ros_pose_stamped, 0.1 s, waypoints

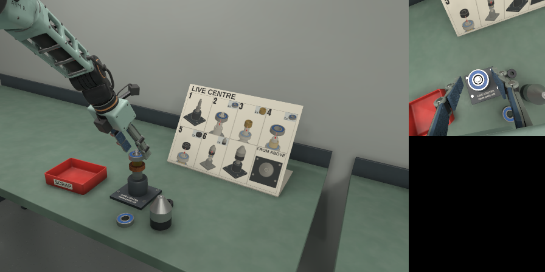R 604 179 159, 50 -5 -87, -8 -100 1, 65. Base. Camera -59 -362 582, 82 40 -41, 46 -89 5
pose: {position: {x: 0.6041, y: 0.1788, z: 0.1588}, orientation: {x: 0.965, y: -0.038, z: 0.259, w: 0.015}}
gripper: {position: 0.0653}
base: {forward: 0.0000, left: 0.0000, turn_left: 0.000}

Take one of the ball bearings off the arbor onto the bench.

pose: {position: {x: 0.6041, y: 0.1778, z: 0.1528}, orientation: {x: 0.967, y: -0.035, z: 0.254, w: 0.013}}
gripper: {position: 0.0343}
base: {forward: 0.0000, left: 0.0008, turn_left: 0.001}
